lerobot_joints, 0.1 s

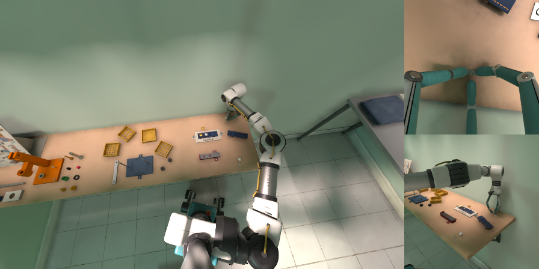R joints 103 9 -107 55 104 -80 -46, 768 -60 20, 0 0 -100, 0 100 0, 16, tips 0 -14 200, 12 7 200, -12 7 200. Torso joints 252. Base. Camera 152 9 954, 42 10 -90, 22 -98 0
{"j1.pos": 103.0, "j2.pos": 9.0, "j3.pos": -107.1, "j4.pos": 54.8, "j5.pos": 104.0, "j6.pos": -80.0, "j7.pos": -46.2, "grip.pos": 9, "thumb_x.pos": 0.0, "thumb_y.pos": -14.2, "thumb_z.pos": 199.6, "index_x.pos": 12.2, "index_y.pos": 7.1, "index_z.pos": 199.6, "middle_x.pos": -12.3, "middle_y.pos": 7.1, "middle_z.pos": 199.6, "t1.pos": 251.8, "forward.pos": 0.0, "left.pos": 0.0, "turn_left.pos": 0.0}

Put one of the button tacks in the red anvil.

{"j1.pos": 102.6, "j2.pos": 9.0, "j3.pos": -107.4, "j4.pos": 54.8, "j5.pos": 103.9, "j6.pos": -79.5, "j7.pos": -46.2, "grip.pos": 9, "thumb_x.pos": 0.0, "thumb_y.pos": -13.9, "thumb_z.pos": 199.6, "index_x.pos": 12.1, "index_y.pos": 7.1, "index_z.pos": 199.6, "middle_x.pos": -12.2, "middle_y.pos": 7.1, "middle_z.pos": 199.7, "t1.pos": 251.8, "forward.pos": 0.0, "left.pos": 0.0, "turn_left.pos": 0.0}
